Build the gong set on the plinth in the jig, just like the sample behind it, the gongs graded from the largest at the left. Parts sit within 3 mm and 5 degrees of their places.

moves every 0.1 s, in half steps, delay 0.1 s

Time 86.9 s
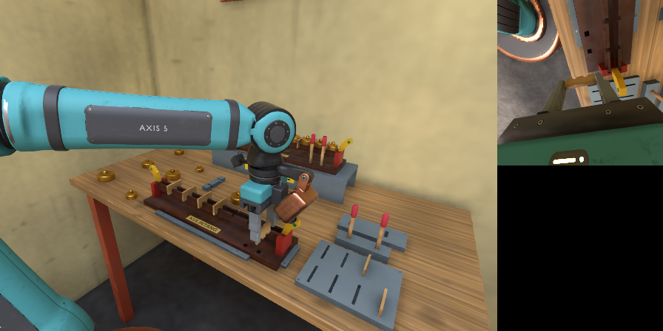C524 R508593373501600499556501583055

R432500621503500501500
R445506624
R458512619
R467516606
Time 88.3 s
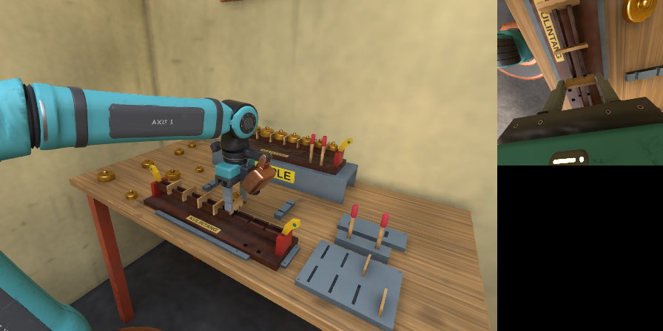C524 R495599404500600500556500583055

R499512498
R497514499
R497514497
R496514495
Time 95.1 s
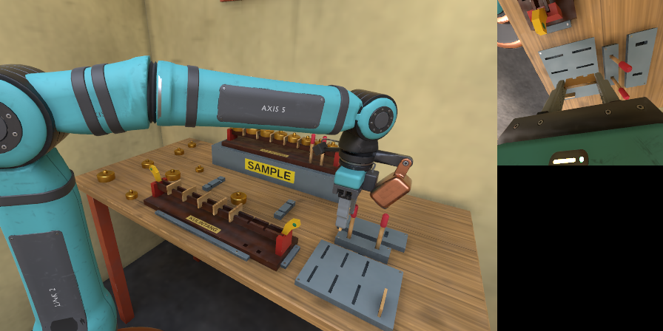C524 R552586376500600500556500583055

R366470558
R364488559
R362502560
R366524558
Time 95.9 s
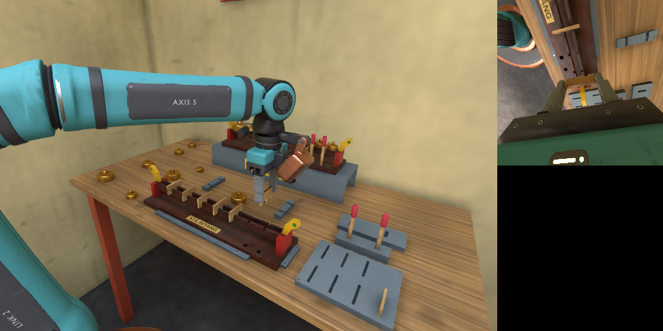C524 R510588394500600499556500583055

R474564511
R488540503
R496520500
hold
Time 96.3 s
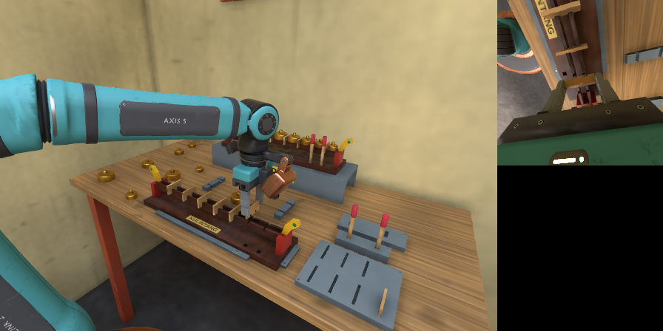C524 R506599396500600500556500583055

hold
hold
R500504500
R500510500
R499512498
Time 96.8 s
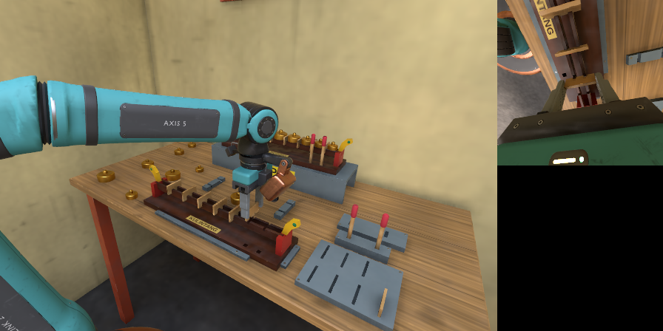C524 R506599396500600500556500583055

R497514497
R496514495
R496514495
R497516497
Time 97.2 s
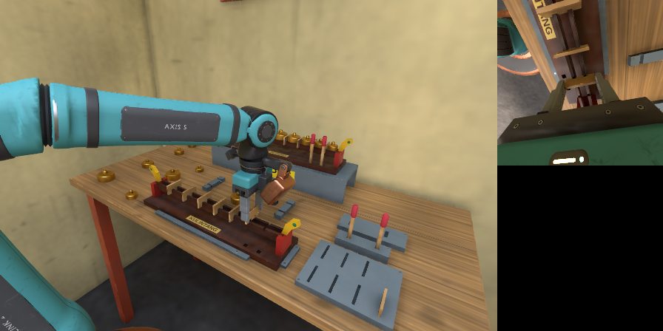C524 R506602396500600500556500583055

R497518499
R499514498
R499508498
hold
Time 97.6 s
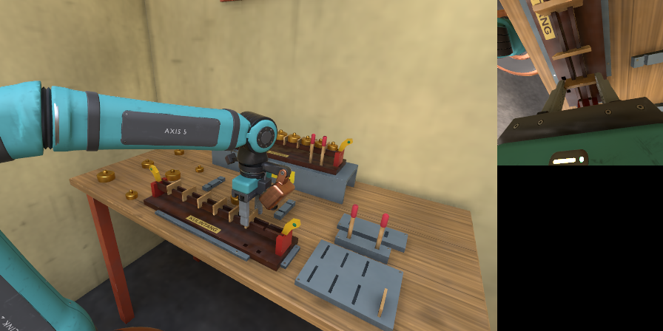C524 R506605396500600500556500583055

hold
R497500499500502500511
hold
hold
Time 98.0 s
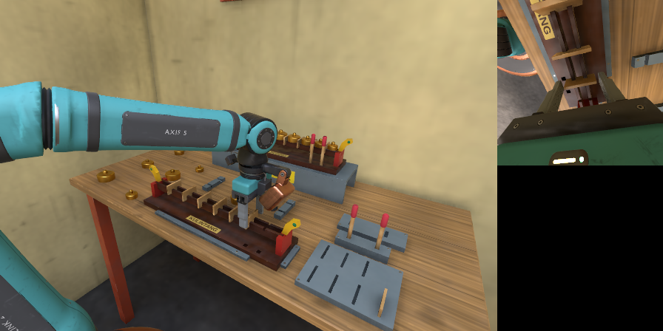C524 R506605396500600500557500582066

hold
R499490498
R499476498
R503454497
R509432492
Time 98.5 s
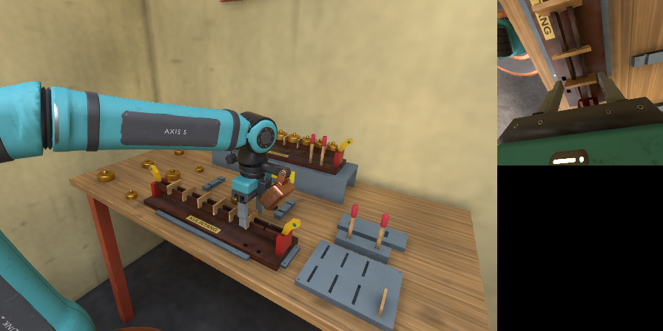C524 R506603396500600500557500582066

R526420475
R553420455
R574432435
R591448424
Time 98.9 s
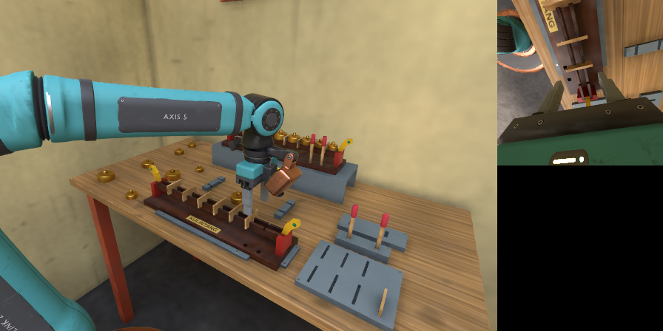C524 R511591391500600500557500582066

R599466416499498498500
R603482412
R604496409
R604506409
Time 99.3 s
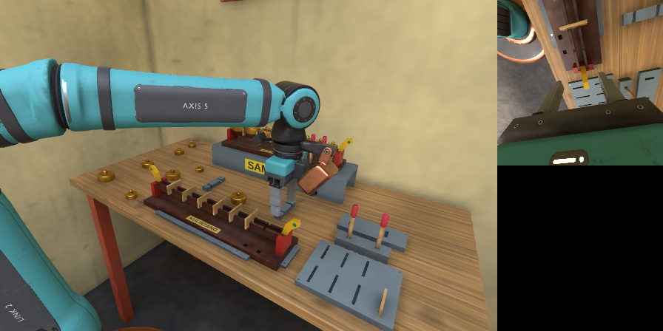C524 R528585378500600501556500583066

R604514409
R603522412
R603530412
R602538412
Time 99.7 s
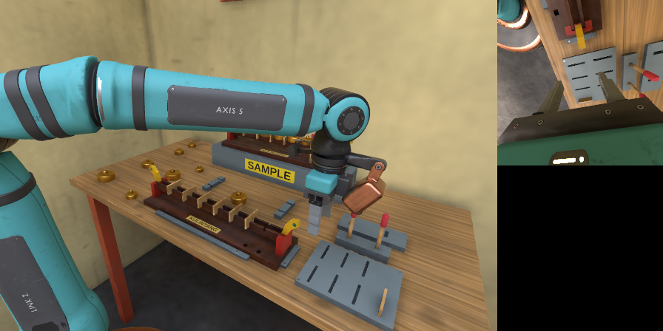C524 R543587365500600501556500583066

R599548416
R594556420
R583566429
R566574441
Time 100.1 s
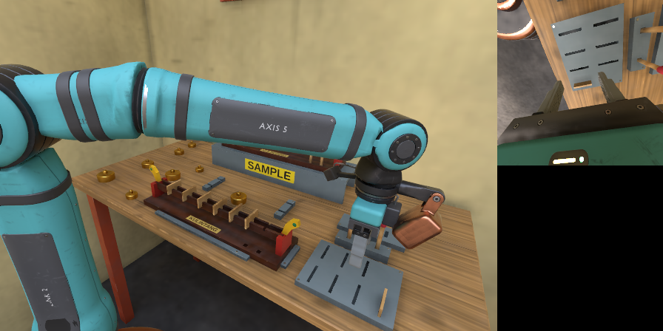C524 R562596350500600501556500583066

R545572459
R525564478
R509546492
hold
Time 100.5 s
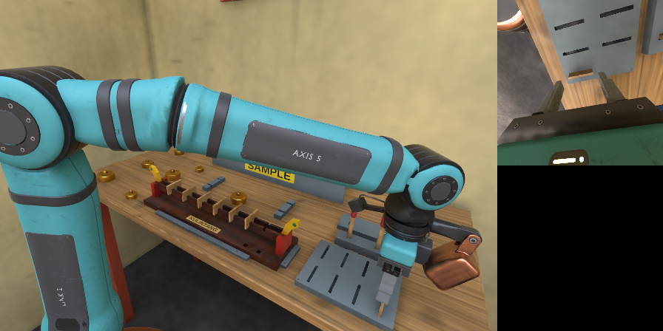C524 R569608343500600500556500583066

hold
hold
hold
hold
hold
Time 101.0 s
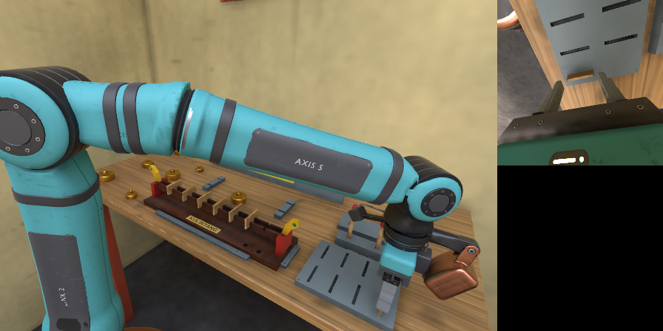C524 R570610343500600500556500583066

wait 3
R496506502
R496514502
R496524502
R498528501
R498526501
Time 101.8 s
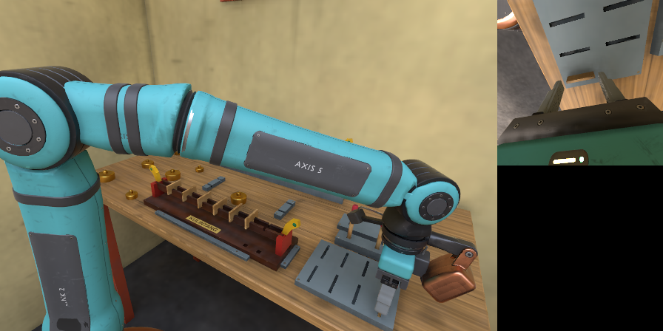C524 R569613343500600500556500583066

R498520501
R498512501
hold
hold
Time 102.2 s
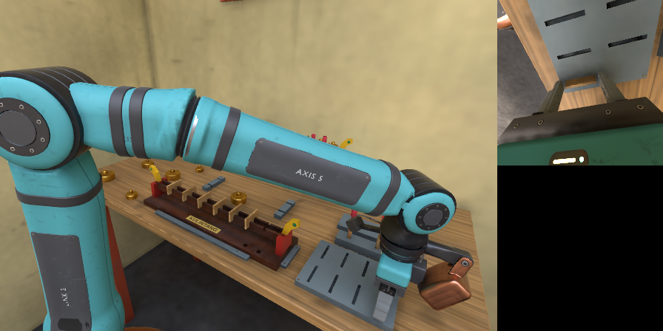C524 R570616343500600500556500583066

R498498501500500500460
R498498501500500500460
R498498501500500500460
R498498501500500500490
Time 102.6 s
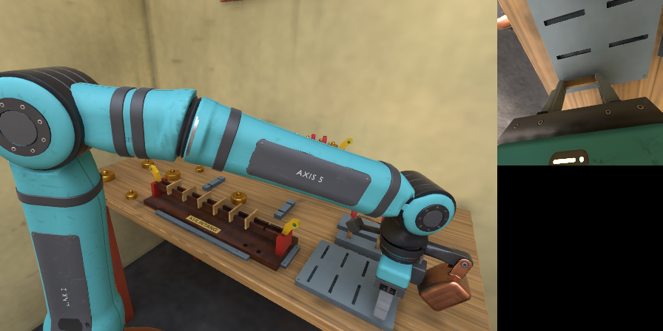C524 R570617343500600500556500583055

R498494501500500500490
R496480502500500500490
R496462502
R490434507
R481414512
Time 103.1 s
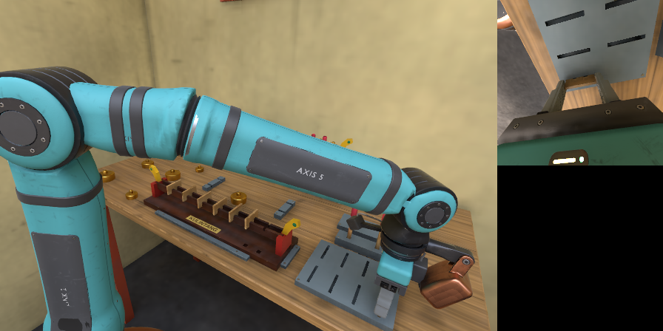C524 R570613343500600500556500583055

R463398529
R444394546
R426400565
R413410575
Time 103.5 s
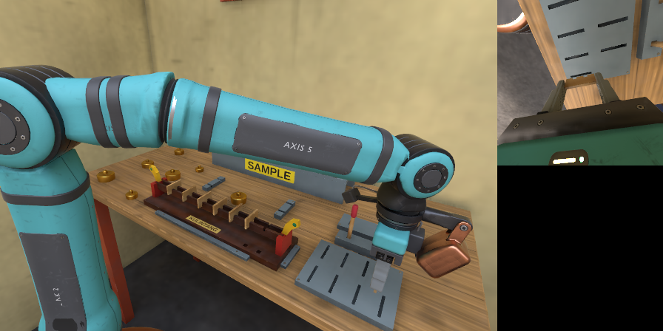C524 R563597349500600500556500583055

R404426581
R398438586
R395452589
R392464593
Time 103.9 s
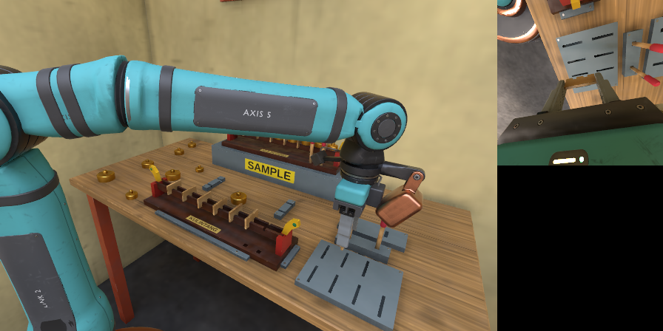C524 R548585362500600499556500583055

R388480594
R388494594
R391516591503502501500
R398538586
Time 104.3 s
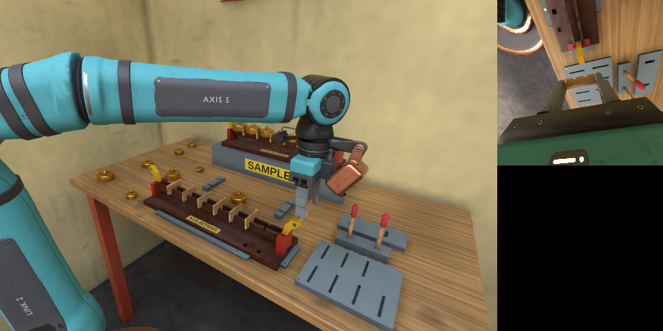C524 R530582378501600499556500583055

R415562571
R438578553
R463576531
R480564515
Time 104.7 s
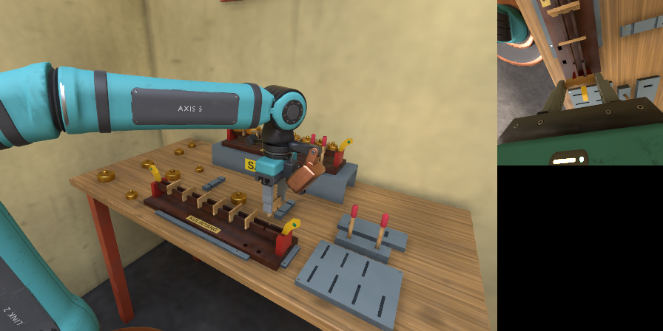C524 R517592389500600500557500582055

R492538506
R496518500
hold
hold
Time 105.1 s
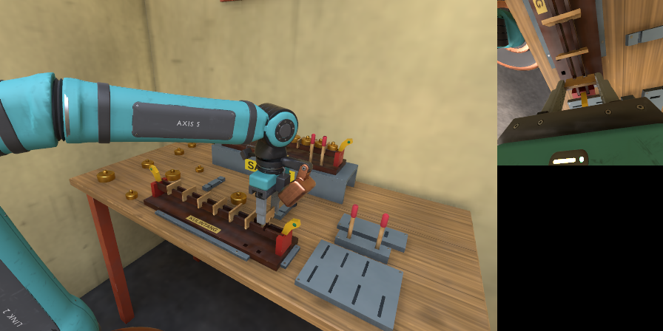C524 R516599390500600500557500582055

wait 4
R499500498
hold
hold
hold
R499502498
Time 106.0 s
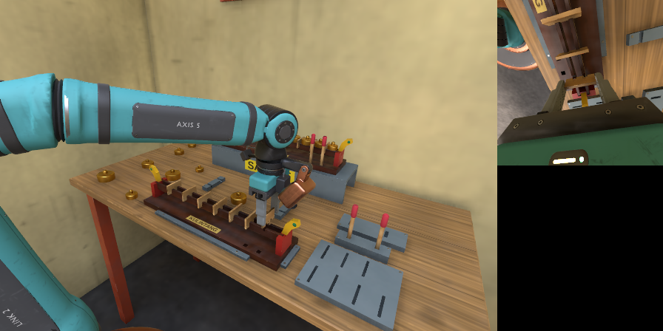C524 R516599390500600500557500582055

R499508498
R499512498
R497514497
R497514497
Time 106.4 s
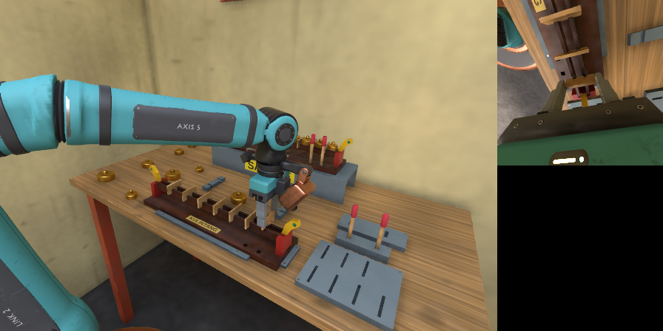C524 R516601390500600500557500582055

R497514497499500498500
R497516497
R497518497
R497514499
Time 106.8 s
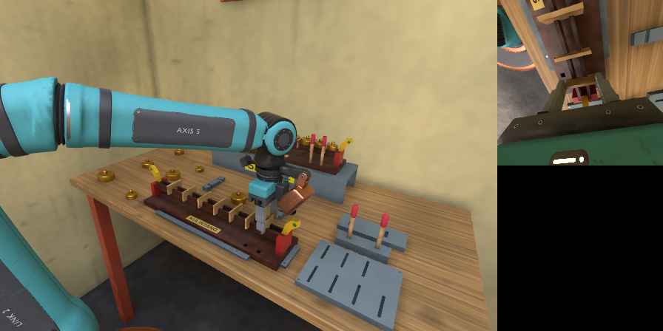C524 R515604389501600500557500582055

hold
hold
R499502498500500500511
hold
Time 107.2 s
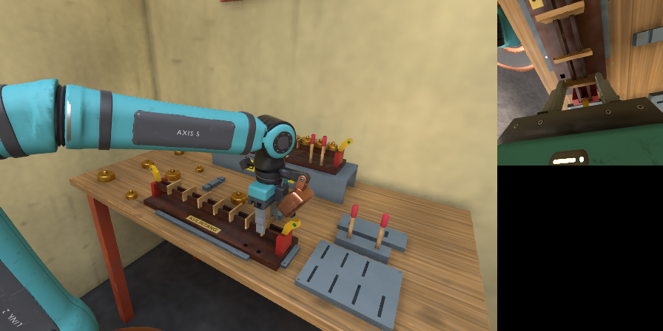C524 R515605389501600500557500582066

hold
hold
R497494499
R498482501
R494464502
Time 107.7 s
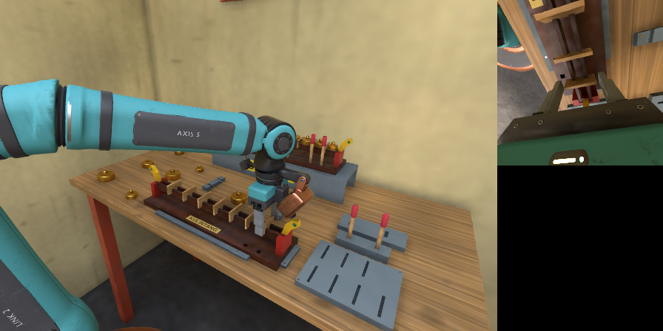C524 R515605389501600500557500582066

R477448512
R455440526500500500514
R424442546
R402450560
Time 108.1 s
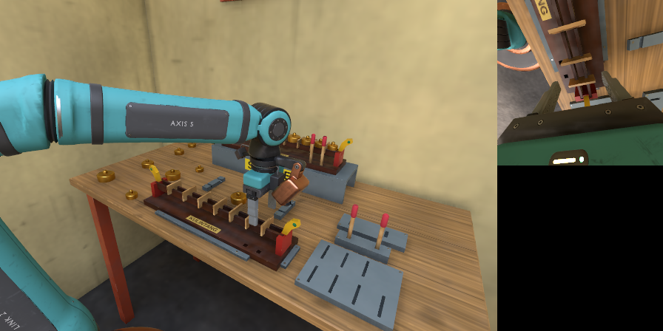C524 R509596393501600500557500582080

R386460569
R381468571
R377474573
R376478576
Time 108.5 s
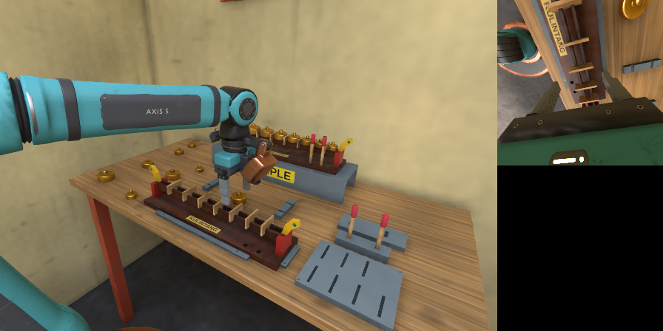C524 R491590405501600499557500582080

R376480576
R374482576
R374486576
R373488575
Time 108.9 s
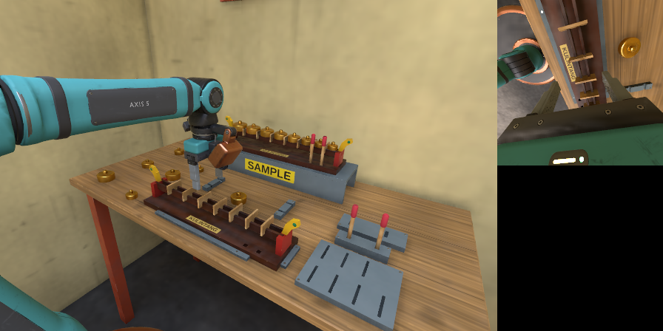C524 R473587416502600499557500582080

R374490576
R374490576
R374492576
R374494576
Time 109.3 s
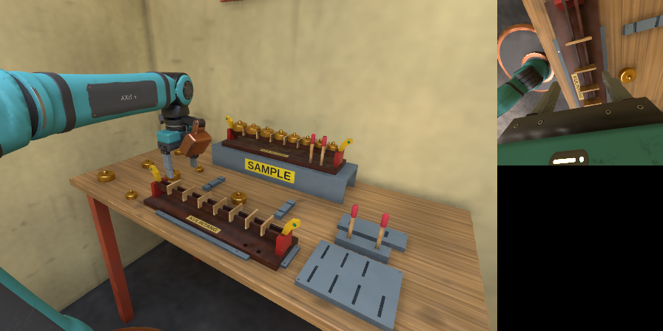C524 R450586430502600499557500582080

R374496576
R374500576
R374502576
R374504576
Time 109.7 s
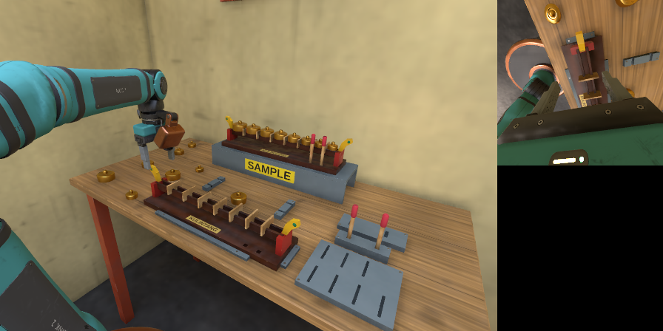C524 R432585441502600499557500582080

R372504577
R374508576
R374510576
R374514576
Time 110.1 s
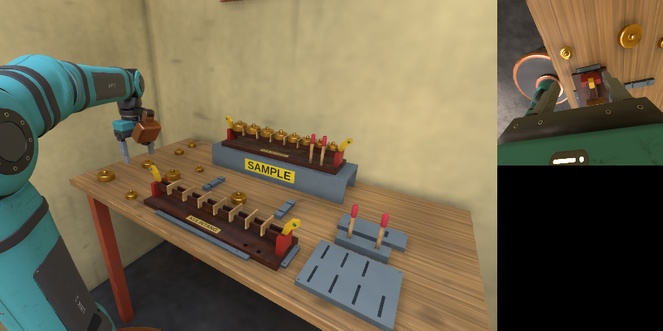C524 R409586456501600500557500582080

R376518576
R376522576
R377528573
R377534573
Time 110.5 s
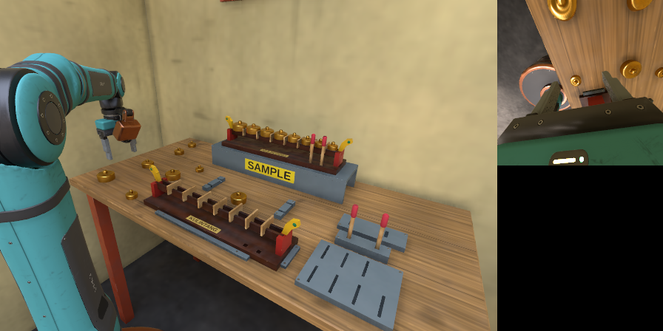C524 R389590468501600500557500582080

R382546571
R388556568
R406568556
R427576543
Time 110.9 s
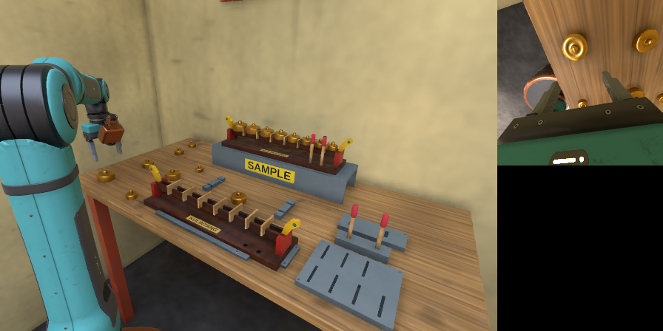C524 R370598479501600499557500582080

R455572526
R476560515
R489538505
R496518500
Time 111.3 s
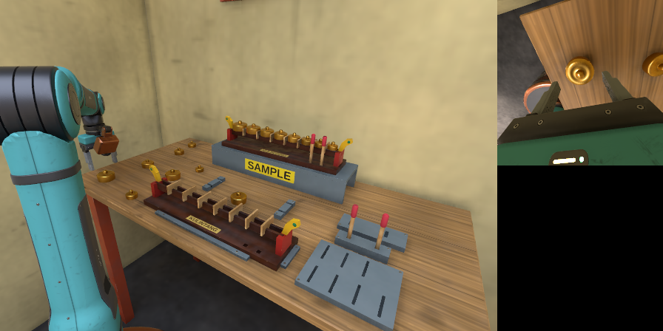C524 R364609483501600499557500582080

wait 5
R501498497
hold
hold
hold
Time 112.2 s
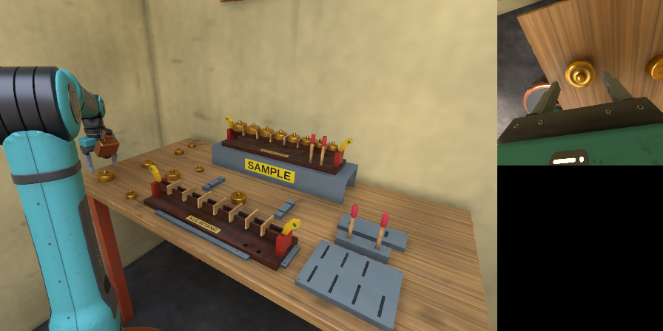C524 R364610483501600500557500582080

R500506496
R500516496
R500530496
R501540497
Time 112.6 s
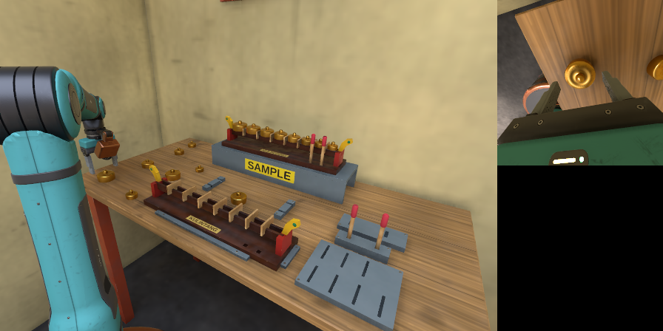C524 R364613483501600500557500582080

R499542498
R499534498
R499522498
hold
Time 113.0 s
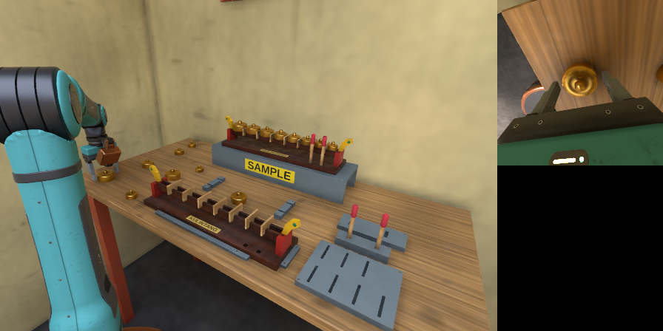C524 R364619483501600500557500582080

hold
hold
R498498496500500500460
R498496496500500500460
